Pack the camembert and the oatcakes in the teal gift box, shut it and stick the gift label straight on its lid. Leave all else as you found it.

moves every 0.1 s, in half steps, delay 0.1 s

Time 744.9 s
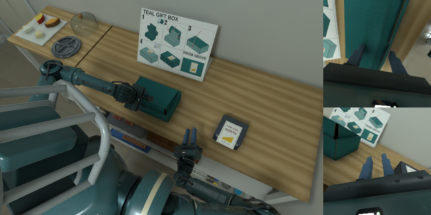C560 R521703338523501597576437483024e561663247 L463704378518591537459541418063e382647380

R545500466493486466500 L497534491478500509500
R546498465493486466500 L497538494489500505500
R545496463493486466500 L500534497
R544494462490486466500 L499522499
R544494462490488466500 L500502500500500500481
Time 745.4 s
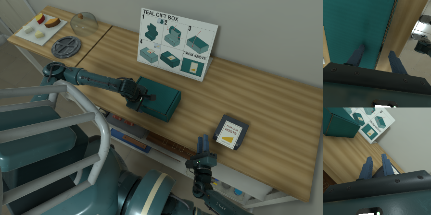C560 R532703328511504599554416497024e561649232 L462712376511597522456524413063e383650379

R545494463491490467500 L499464499e500476503
R546494465490490466500 L500428503497500500460e501458504
R551492466490490466500 L515418527497500494460
R553494469490490463500 L531436550496500487460
R553496475488492464500 L544460574493500481500
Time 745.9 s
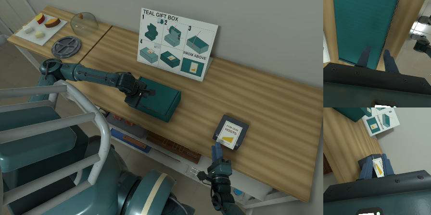C560 R544701318503512599525404511024e556636219 L463701378513597521457525413030e383644380

R552496476488494467500 L554476587492500477500
R532498484494496479500 L555484591491500476500
R511500495 L551484584492500477500
L534490553496500484500
L514496520
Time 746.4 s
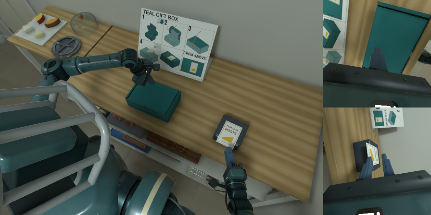C560 R554700313502519598502402519024e553630214 L476694399530594514462526411000e385645380

hold
hold
R494520511510502502500
R489540524518504502500
R489546532520504501500
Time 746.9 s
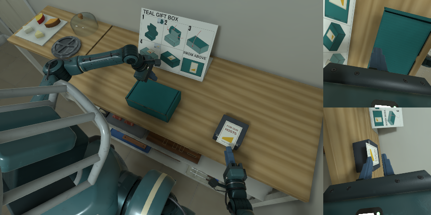C560 R554701314502516599503401516024e554632215 L477693401533593514462527411000e386646380

R498536535516502499500
R509522536510502499500
R517508533
R513500523
hold
